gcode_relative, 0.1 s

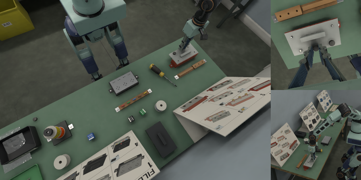R 366 402 76, 0 0 -100, 0 -100 0, 18. Base. Camera 631 -132 701, -26 21 -94, 52 85 5

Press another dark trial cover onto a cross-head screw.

G91 G1 X0.4 Y0.3 Z-3.6 A0.0 B0.0 C0.0 S9.4
